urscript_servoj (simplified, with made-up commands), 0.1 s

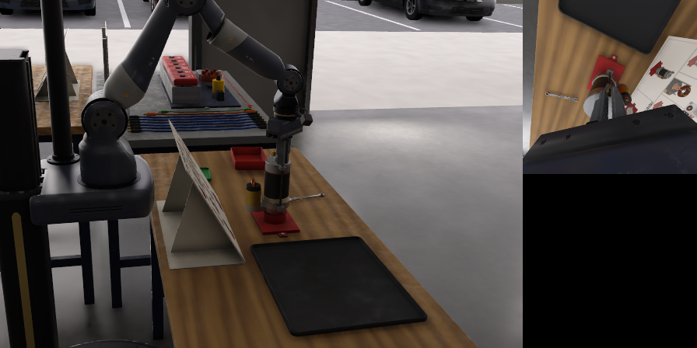R joints 6 38 85 1 57 -136, 524 -46 215, -1 1 -100, -77 -63 0, 9. Torso joints 587. Base. Camera 40 -1538 783, 26 90 -36, 97 -26 4
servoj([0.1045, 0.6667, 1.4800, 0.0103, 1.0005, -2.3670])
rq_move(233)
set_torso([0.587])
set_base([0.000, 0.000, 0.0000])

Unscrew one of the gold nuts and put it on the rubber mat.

servoj([0.1046, 0.6687, 1.4783, 0.0047, 1.0041, -2.8076])
rq_move(255)
set_base([0.000, 0.000, 0.0002])
